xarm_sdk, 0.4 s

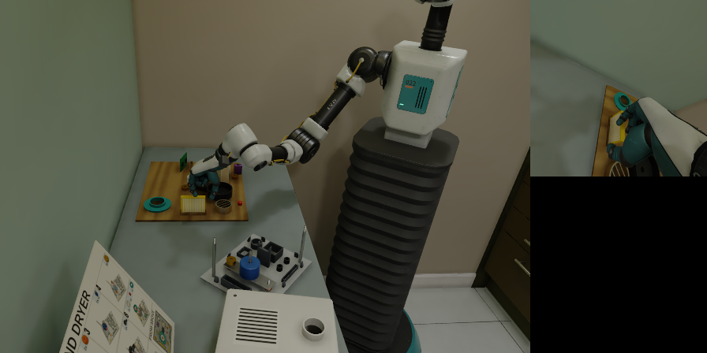R 490 -478 103, 0 0 -100, 28 -96 0, 22, tips 15 21 124, 15 73 125, 6 43 74, -10 40 66, -21 39 60. Base. Camera 1354 149 761, -79 -39 -48, -48 88 8
arm.set_servo_cartesian([489.8, -477.9, 103.4, 179.9, 0.1, 16.5])
arm.set_gripper_position(195)
arm.move_thumb(14.9, 21.0, 123.9)
arm.move_index(15.2, 72.8, 125.2)
arm.move_middle(6.1, 43.4, 73.9)
arm.move_ring(-9.9, 40.3, 65.9)
arm.move_little(-21.1, 39.4, 59.5)
base.move(0.0, 0.0, 0.0)

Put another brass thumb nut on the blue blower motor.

arm.set_servo_cartesian([429.4, -562.9, 110.4, 180.1, 0.4, 6.0])
arm.set_gripper_position(193)
arm.move_thumb(14.3, 21.2, 123.9)
arm.move_index(15.1, 72.9, 125.2)
arm.move_middle(6.1, 43.6, 73.6)
arm.move_ring(-9.9, 40.5, 66.0)
arm.move_little(-20.9, 39.0, 59.5)
base.move(0.1, 0.1, 0.0)
